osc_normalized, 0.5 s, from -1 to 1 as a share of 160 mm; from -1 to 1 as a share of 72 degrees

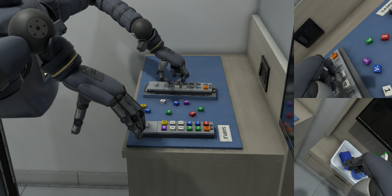R 319 -347 261, 0 0 -100, 100 0 0, 96, tips 15 -12 123, 21 106 124, 4 106 125, -13 107 122, -28 104 102. L 484 266 54, 4 0 -100, -98 19 -4, 9, tips 18 -30 106, 18 -65 108, 7 -43 73, -10 -40 65, -21 -39 59. Base. Camera 403 -959 643, -1 89 -47, 100 0 -3

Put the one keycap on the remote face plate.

[0.000, 0.000, 0.000, 0.000, 0.000, 0.000, -1.00, 0.000, 0.000, 0.000, 0.000, 0.000, 0.000, 0.000, 0.000, 0.000, 0.000, 0.000, 0.000, 0.000, 0.000, 0.000, -0.211, -0.315, -0.146, 0.000, 0.003, -0.195, 0.76, 0.000, 0.000, 0.000, 0.000, 0.000, 0.000, 0.000, 0.002, 0.006, 0.000, 0.000, 0.000, 0.000, 0.000, 0.000, 0.000, 0.000, 0.000]
